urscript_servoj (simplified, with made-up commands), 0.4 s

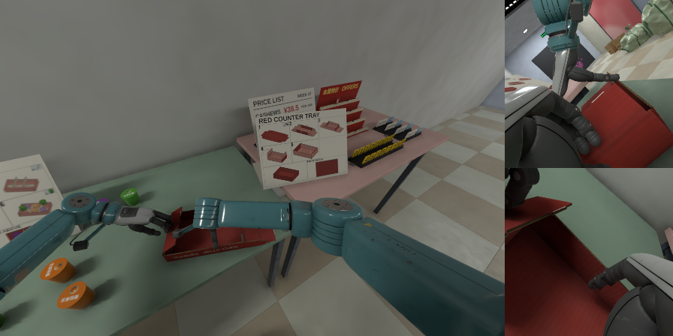R joints 68 -3 -88 76 29 -77 76, 483 102 845, -7 -1 -100, 99 14 -7, 96, tips 9 -32 111, 21 104 125, 4 136 116. L joints 40 48 -36 73 116 -75 -88, 471 263 869, 4 -38 -93, -8 92 -38, 22, tips 15 -26 124, 21 -62 124, 4 -64 124. Torso joints 320. Base. Camera 146 -7 1387, 77 -7 -64, -9 -100 0
right: servoj([1.1827, -0.0555, -1.5351, 1.3342, 0.5111, -1.3521, 1.3300])
right: rq_move(0)
right: set_thumb([0.009, -0.032, 0.111])
right: set_index([0.021, 0.104, 0.125])
right: set_middle([0.004, 0.136, 0.116])
left: servoj([0.6898, 0.8437, -0.6368, 1.2746, 2.0241, -1.3026, -1.5307])
left: rq_move(196)
left: set_thumb([0.015, -0.026, 0.124])
left: set_index([0.021, -0.062, 0.124])
left: set_middle([0.004, -0.064, 0.124])
set_torso([0.320])
set_base([0.000, 0.000, 0.0000])

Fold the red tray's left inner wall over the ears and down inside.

right: servoj([1.1602, -0.0416, -1.5722, 1.3430, 0.4366, -1.3197, 1.3709])
right: set_thumb([0.006, -0.029, 0.113])
right: set_index([0.021, 0.106, 0.124])
right: set_middle([0.005, 0.133, 0.118])
left: servoj([0.6943, 0.8333, -0.6439, 1.2667, 2.0185, -1.3023, -1.5316])
left: rq_move(162)
left: set_index([0.021, -0.076, 0.127])
left: set_middle([0.003, -0.075, 0.127])
set_base([0.000, 0.000, -0.0002])
